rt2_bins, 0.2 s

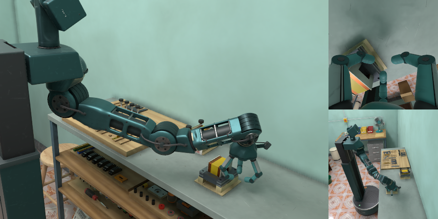R 504 -409 58, 0 0 -100, -80 -60 -1, 42, tips 0 -30 137, 25 14 136, -25 15 136. Base. Camera -315 -943 665, 61 71 -36, 77 -64 5

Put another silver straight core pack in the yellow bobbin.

0 128 128 129 128 128 128 183 128 128 128 128 128 128 128 128 128 128 128 128
